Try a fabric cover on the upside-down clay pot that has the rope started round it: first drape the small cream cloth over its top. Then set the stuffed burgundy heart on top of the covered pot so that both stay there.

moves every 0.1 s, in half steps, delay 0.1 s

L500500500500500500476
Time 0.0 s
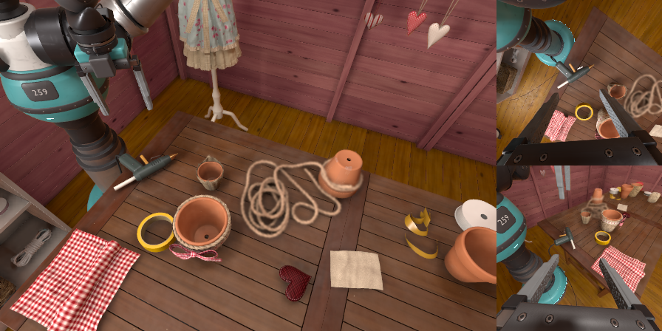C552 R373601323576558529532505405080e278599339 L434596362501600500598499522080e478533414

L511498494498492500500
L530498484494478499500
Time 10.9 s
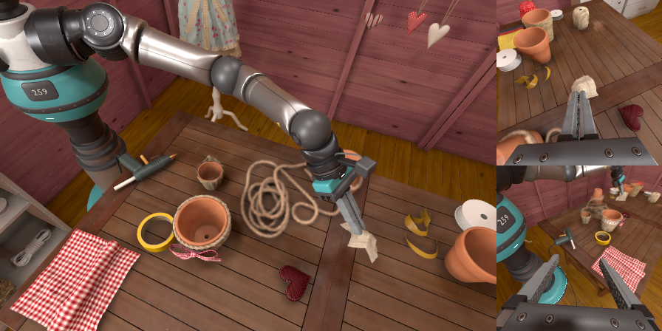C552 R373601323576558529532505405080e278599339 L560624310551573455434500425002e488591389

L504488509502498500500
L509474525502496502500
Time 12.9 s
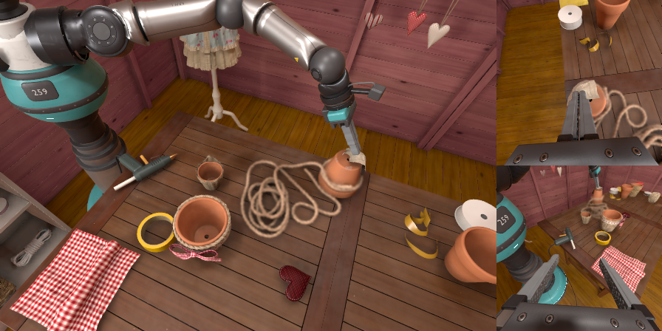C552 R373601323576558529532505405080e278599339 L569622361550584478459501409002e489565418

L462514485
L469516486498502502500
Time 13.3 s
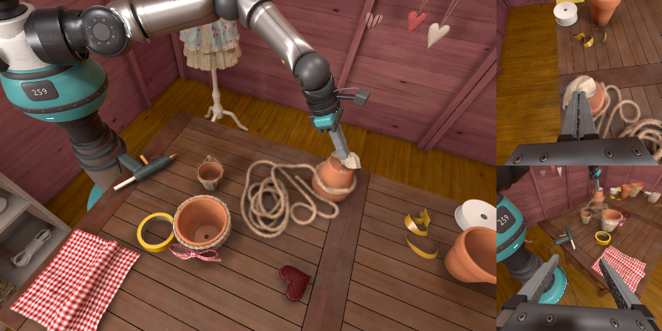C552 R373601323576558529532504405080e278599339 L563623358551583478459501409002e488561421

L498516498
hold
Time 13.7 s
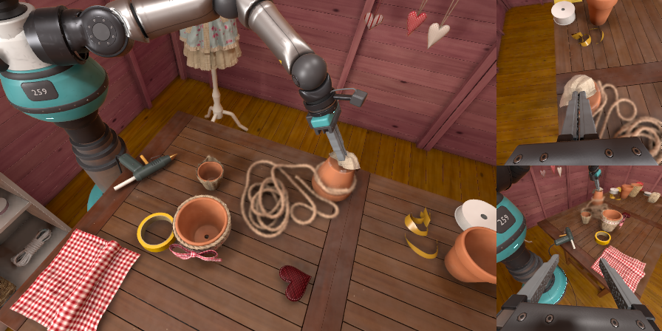C552 R373601323576558529532505405080e278599339 L561623357551583477459500409002e488561421

L498514500
L498504500
L498494498
L493490493
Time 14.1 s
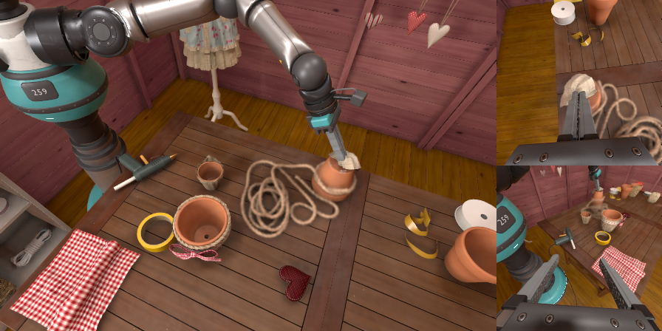C552 R373601323576558529532505405080e278599339 L561623357551583477459500409002e488561421

L488488488
L483494485
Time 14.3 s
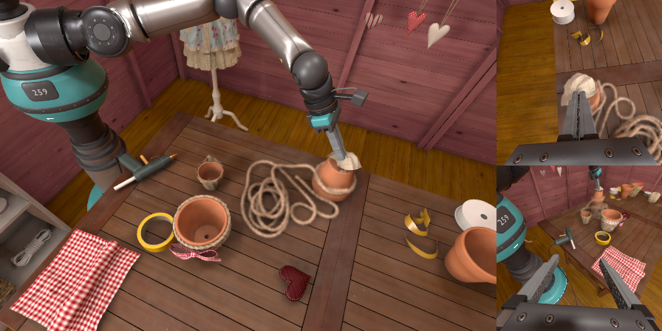C552 R373601323576558529532505405080e278599339 L560622357550584477458500409002e488561421

L481500483
L481502485
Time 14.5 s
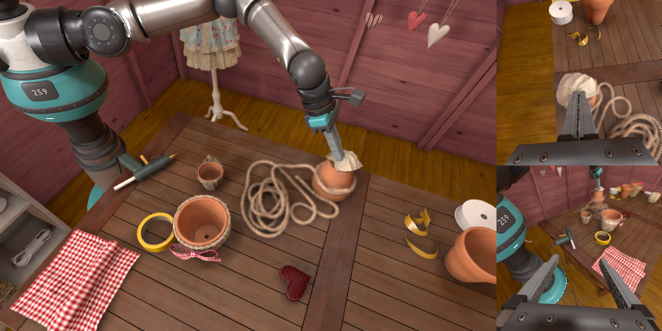C552 R373601323576558529532505405080e278599338 L558622355550584477458500409002e488561421

L484502489
L493502493
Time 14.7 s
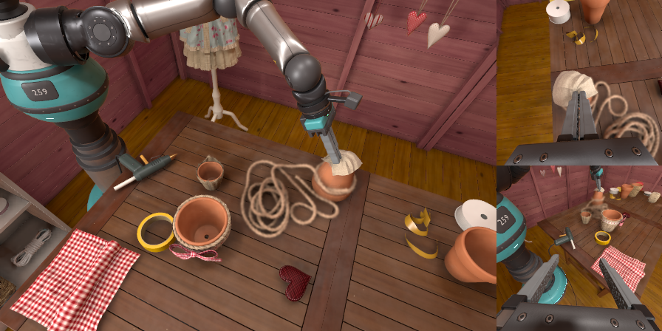C552 R373601323576558529532505405080e278599338 L556622353550584477458500409002e488561420

hold
L500500500
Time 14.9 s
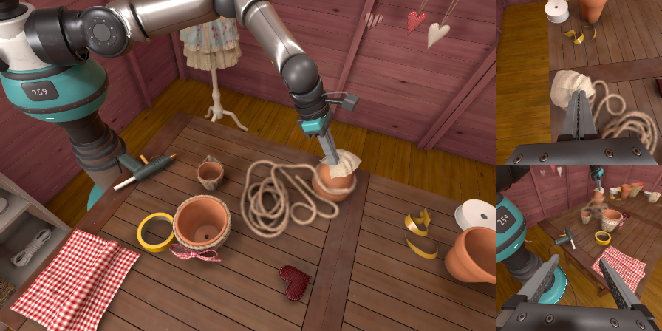C552 R373601323576558529532505405080e278599339 L555622352550584477458500409002e488561420

hold
L500500500500500500540
L500498500500500500540
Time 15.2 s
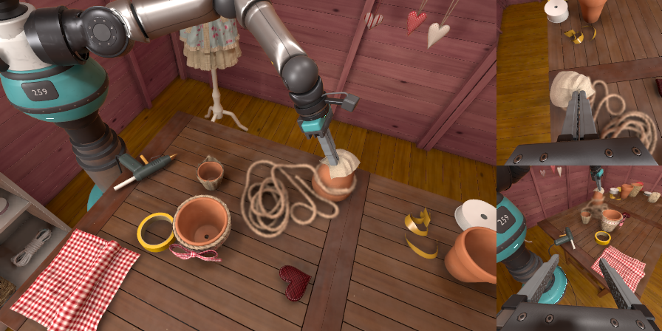C552 R373601323576558529532505405080e278599339 L555622352550584477458500409002e488561420

L500498500500500500540
L500496500500500500540
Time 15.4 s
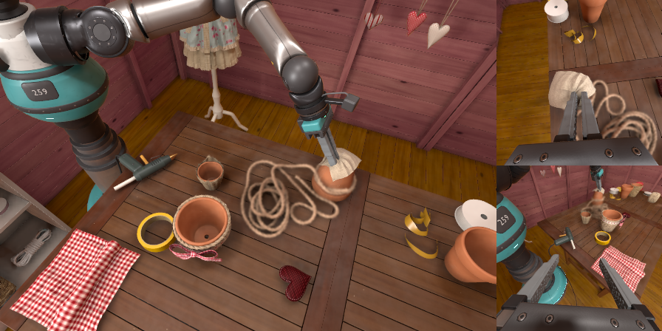C552 R373601323576558529532505405080e278599339 L555622352550584477458500409012e488561420

L502498500500500500540
L502498500500500500540
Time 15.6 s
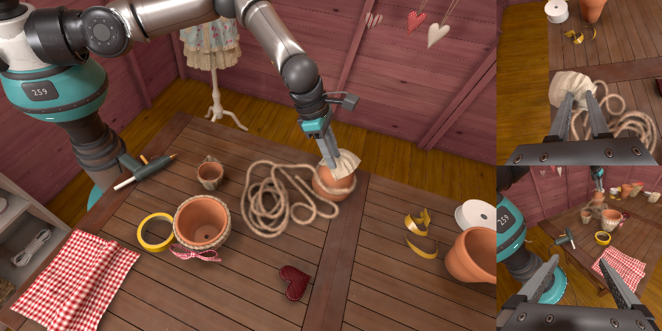C552 R373601323576558529532505405080e278599339 L555622352550584477458500409030e488561420

L498496498500500500540
L494484501500500500533
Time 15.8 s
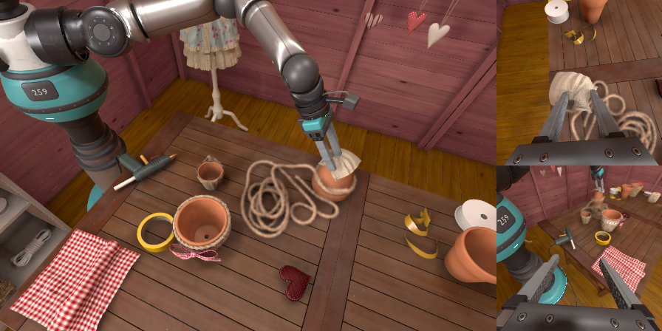C552 R373601323576558529532505405080e278599339 L555622352550584477458500409048e488561420

L490470502
L482456491
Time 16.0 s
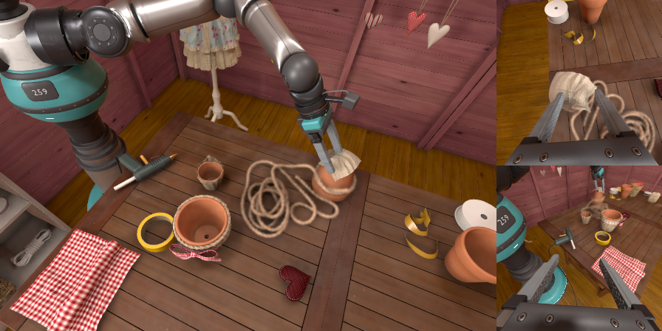C552 R373601323576558529532505405080e278599339 L555620352550584477458500409066e488560421

L475452474
L470468447500502500500
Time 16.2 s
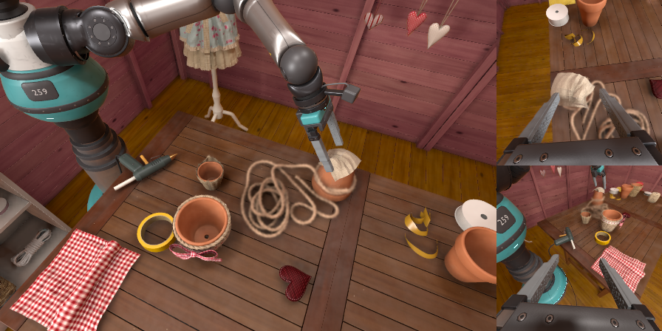C552 R373601323576558529532505405080e278599339 L553616352550584477458500409080e487558421

L465488425502504500500
L469500422502504500500
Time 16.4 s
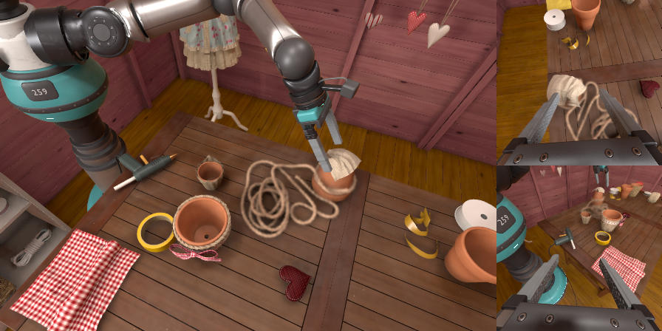C552 R373601323576558529532505405080e278599339 L549611346549584477458500409080e489561419

L474502428e512628422
L474502430e498600417
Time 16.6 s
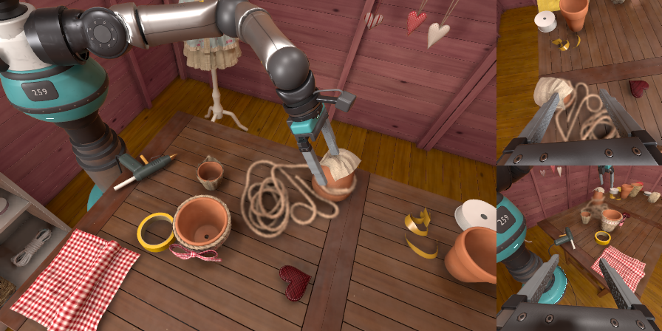C552 R373601323576558529532505405080e278599339 L546612338548584477456501410080e491573413

L468506418500502498500e491568410
L462518409500504500500e483552410
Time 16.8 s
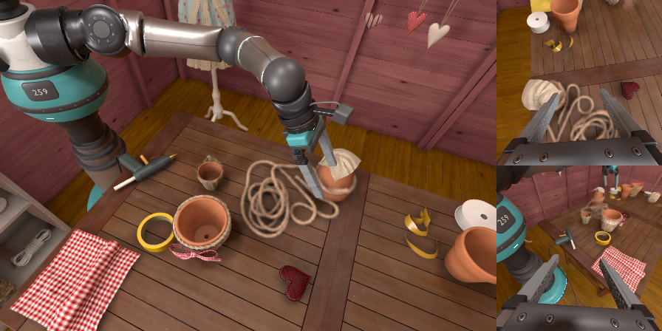C552 R373601323576558529532505405080e278599339 L543613331548585477456500410080e491584403

L459530404500504500500
L458540406500504500500
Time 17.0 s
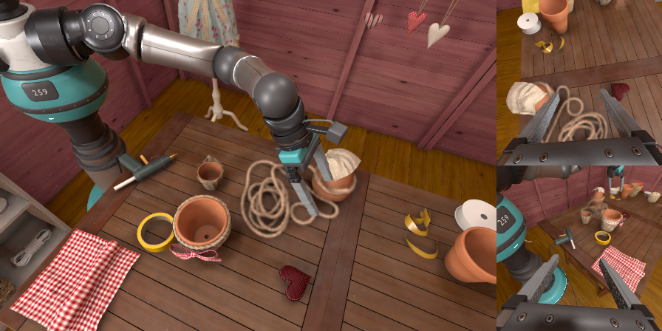C552 R373601323576558529532505405080e278599338 L539615321547585477455500411080e489590393

L459546410
L461552414498504500500
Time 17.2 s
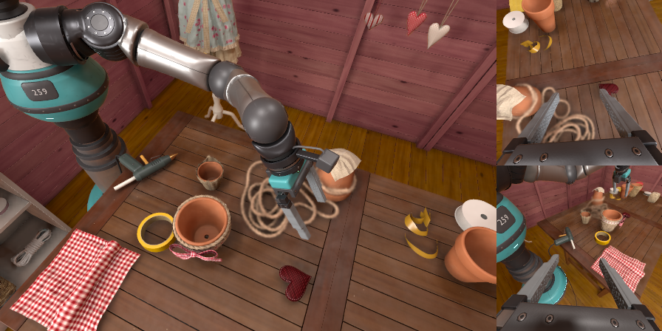C552 R373601323576558529532504405080e278599339 L536619313547585477455500411080e487594384

L463556422
L467554431500502500500
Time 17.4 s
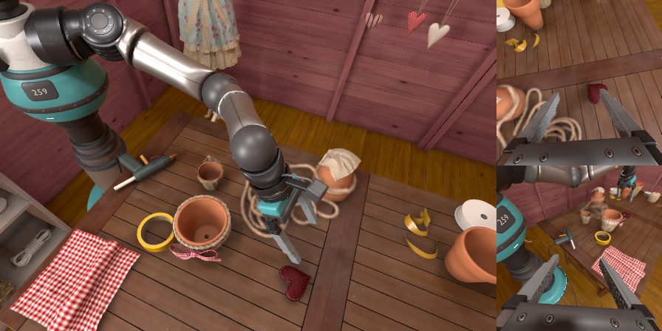C552 R373601323576558529532505405080e278599339 L531626301546586476453500412080e483596376

L473544446500502500500
L481532463e485502474
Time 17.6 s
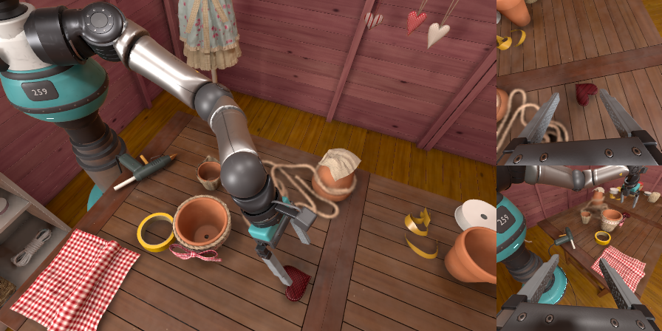C552 R373601323576558529532505405080e278599339 L527633294545586476453500412080e479598369

L490518481e496496491
L497506493500502500500
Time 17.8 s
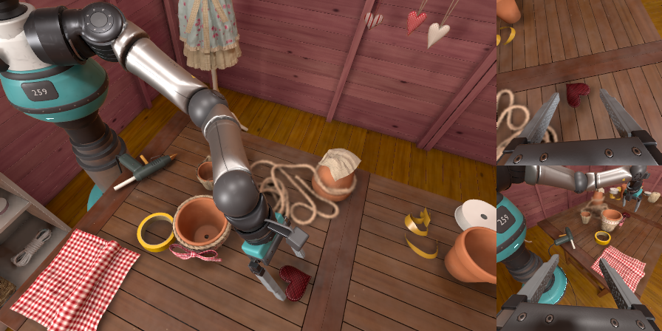C552 R373601323576558529532505405080e278599339 L525636290545586476452500412080e477598366

hold
hold
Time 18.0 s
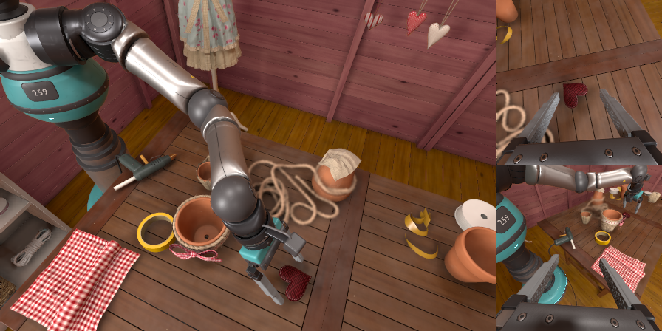C552 R373601323576558529532505405080e278599338 L525637289545586476452500412080e477598366

L500502500
L504510501500496502500
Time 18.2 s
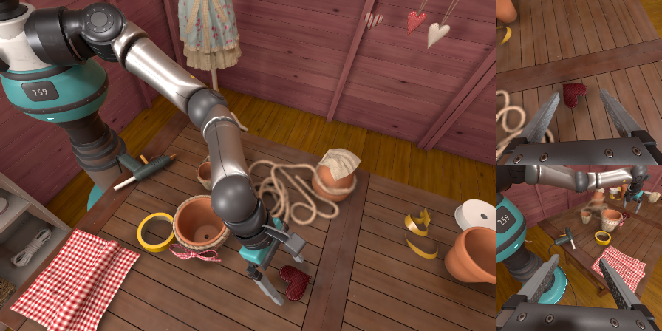C552 R373601323576558529532505405080e278599338 L525637289545586475452500413080e477598366

L509520502501492506500
L513530504503490507500
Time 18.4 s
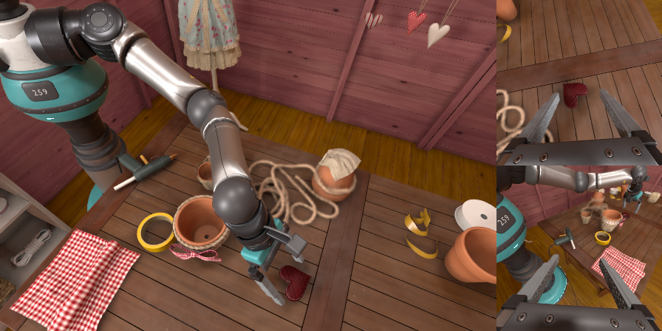C552 R373601323576558529532505405080e278599338 L525639289544586477453500412080e477598365

L515536503503488507500
L513538502503492506500e491492483
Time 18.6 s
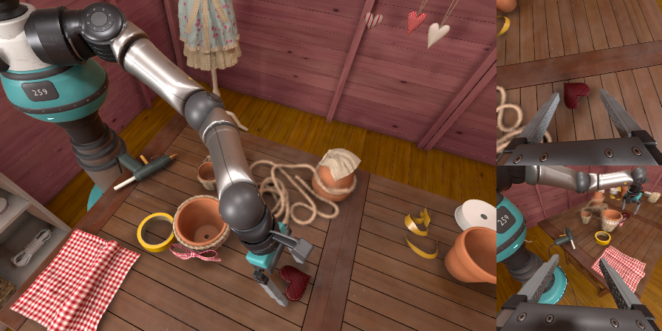C552 R373601323576558529532505405080e278599338 L527643289543588480457500410080e476598363

L508536500e497496493
L506532499
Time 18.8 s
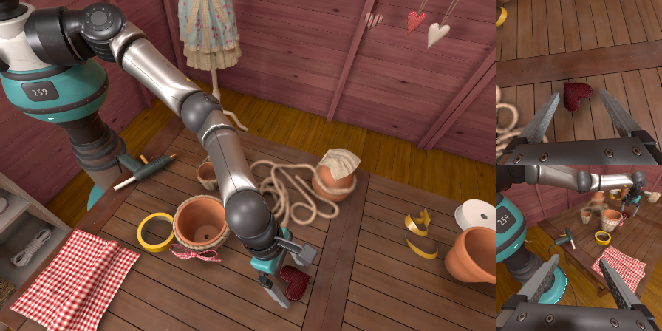C552 R373601323576558529532505405080e278599338 L528647290541589481459500409080e475597361

L504526497
L502514500
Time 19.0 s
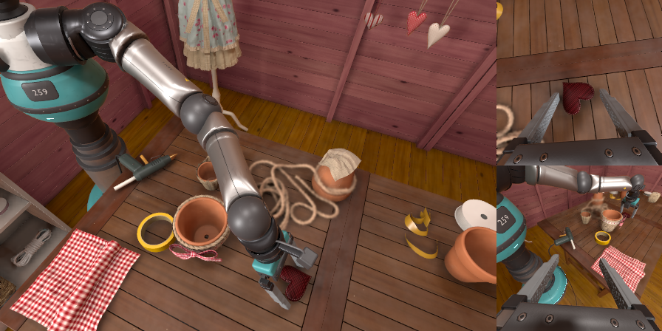C552 R373601323576558529532505405080e278599338 L528650289541589481459500409080e474597361

hold
hold
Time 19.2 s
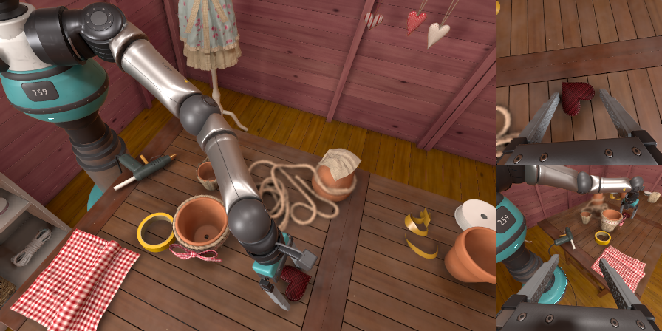C552 R373601323576558529532505405080e278599338 L528651289542589481459500409080e474597360

hold
L500500500500500500472
hold
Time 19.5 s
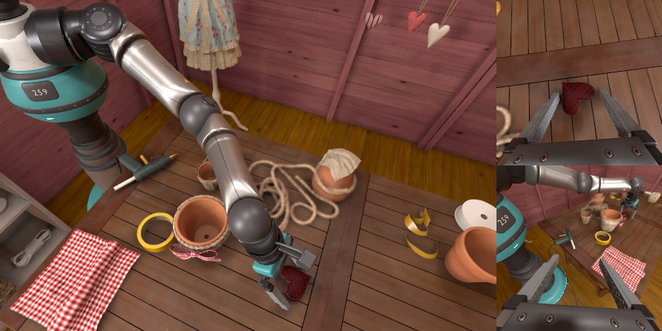C552 R373601323576558529532505405080e278599338 L528651289542589481459500409080e474598360

hold
hold
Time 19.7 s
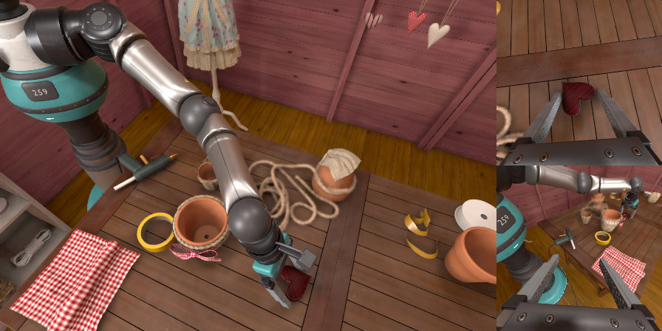C552 R373601323576558529532505405080e278599338 L529651289542589481459500409068e474598360

hold
hold
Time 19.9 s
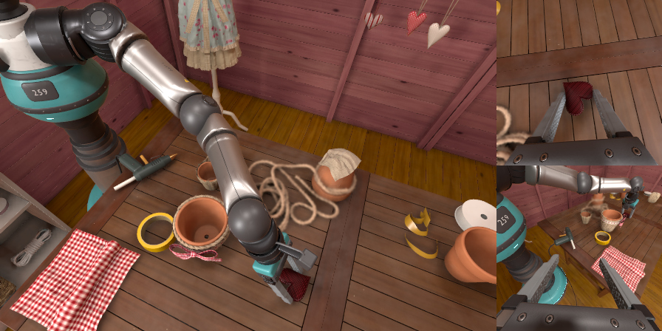C552 R373601323576558529532505405080e278599338 L529651290542589481459500409052e474598360

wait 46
L498484500
L496466503
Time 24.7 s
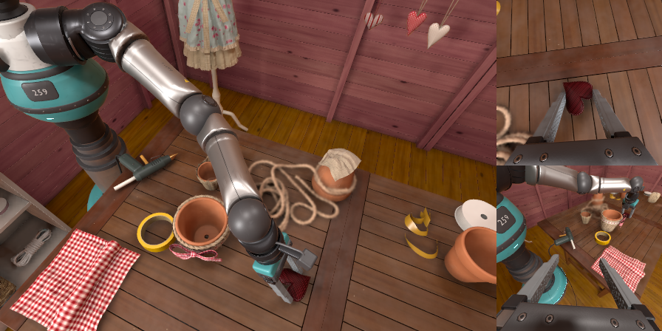C552 R373601323576558529532505405080e278599338 L528651289542589481459500409052e474598360

L500448510
L505438515
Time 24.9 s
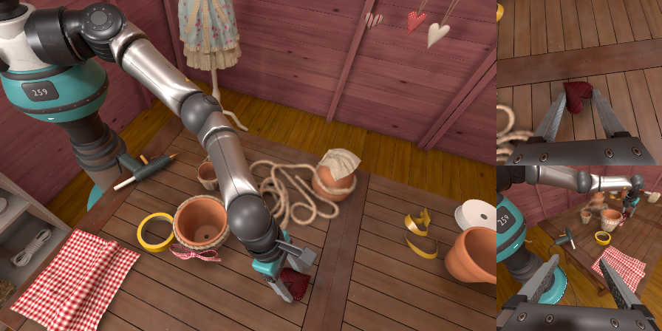C552 R373601323576558529532505405080e278599338 L528649289542589481459500409052e475597361

L512430522
L517434527
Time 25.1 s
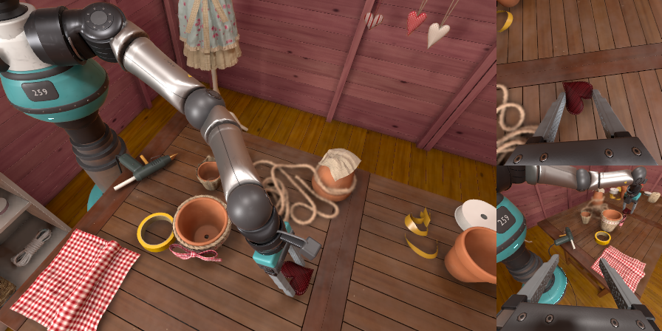C552 R373601323576558529532505405080e278599338 L529641291542589481459500409052e477595363

L517448523
L511466516
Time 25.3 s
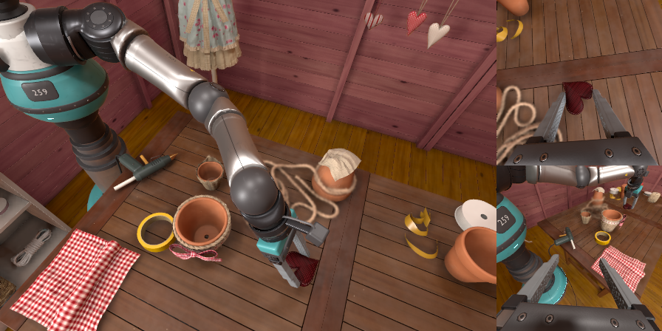C552 R373601323576558529532505405080e278599338 L530633294542589481459500409052e479592365

L505484507
hold
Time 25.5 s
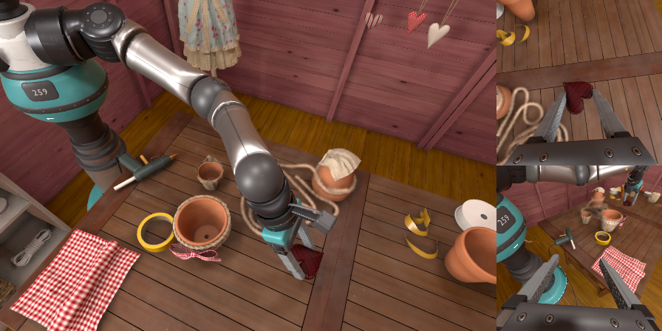C552 R373601323576558529532505405080e278599338 L531629296541589481459499409052e480591367

L500500500
hold
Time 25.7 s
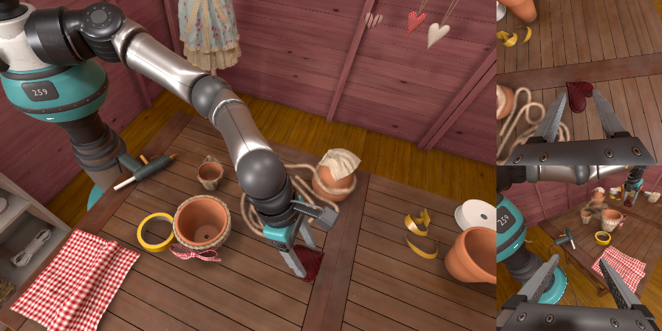C552 R373601323576558529532505405080e278599338 L532629296541589481459499409052e480590367

hold
hold
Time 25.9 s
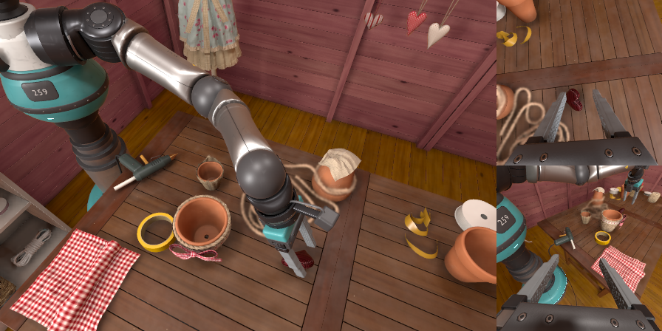C552 R373601323576558529532505405080e278599338 L532628296541589481459499409052e480590367

hold
hold
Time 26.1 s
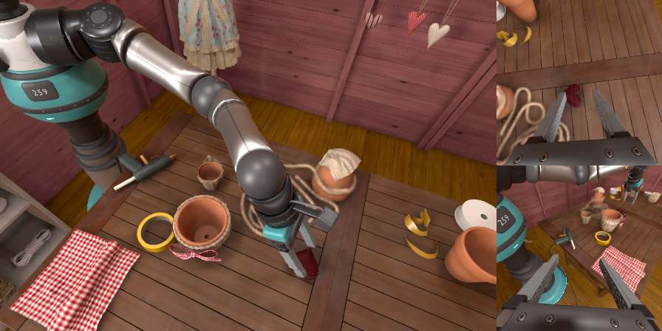C552 R373601323576558529532505405080e278599338 L532629296541589481459499409052e480590367

hold
hold
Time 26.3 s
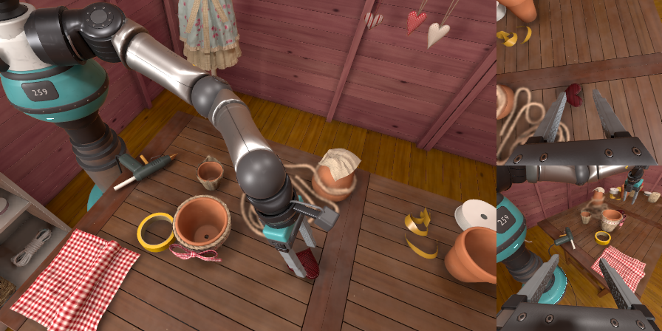C552 R373601323576558529532505405080e278599338 L532629296541589481459500409052e480590367

hold
L500504502502506500528
L500508502502512500500
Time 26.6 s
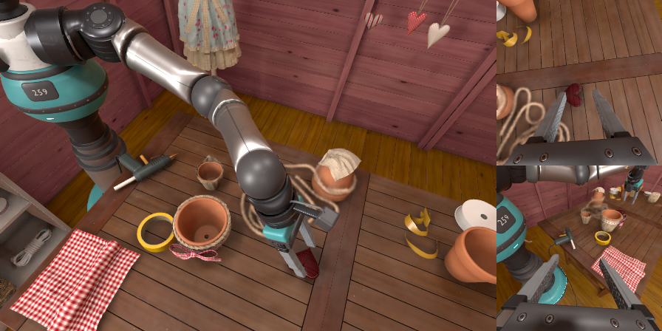C552 R373601323576558529532505405080e278599338 L532629296541589481459500409052e480590367

L501514504500520500500
L501520506500526502500
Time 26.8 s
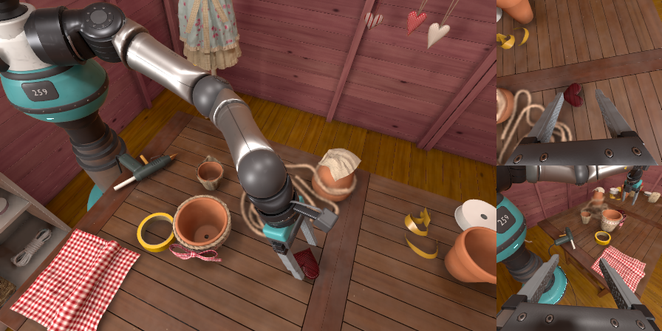C552 R373601323576558529532505405080e278599338 L532630296540589479453500411067e481591368

L501524508502530502500
L500524508502534502500
